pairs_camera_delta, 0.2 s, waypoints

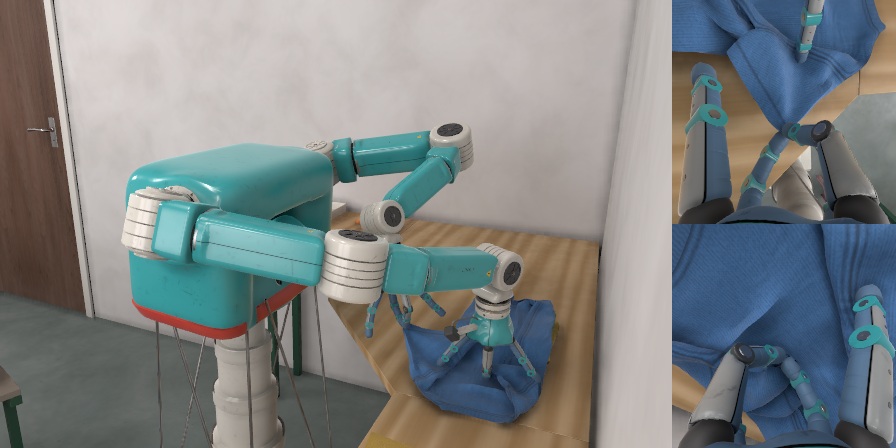R 280 273 1019, 3 94 34, 33 -33 88, 0, tips 0 -8 119, 85 0 117, 0 5 117, -85 0 117. L 136 198 1098, 21 98 0, 25 -5 -97, 0, tips 0 7 121, 83 0 119, 0 -3 118, -75 0 122. Base. Camera 564, 0 -96 -28

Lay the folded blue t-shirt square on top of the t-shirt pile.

R: position x=+0 y=+1 z=-2 thumb thumb_x=+0 thumb_y=+18 thumb_z=-13 index index_x=-3 index_y=+0 index_z=+2 middle middle_x=+0 middle_y=-24 middle_z=-19 ring ring_x=+0 ring_y=+0 ring_z=+0 | L: thumb thumb_x=+0 thumb_y=-21 thumb_z=-16 index index_x=+2 index_y=+0 index_z=-1 middle middle_x=+0 middle_y=+25 middle_z=-22 ring ring_x=-1 ring_y=+0 ring_z=+0 | base forward=+0 left=+0 turn_left=+0.0
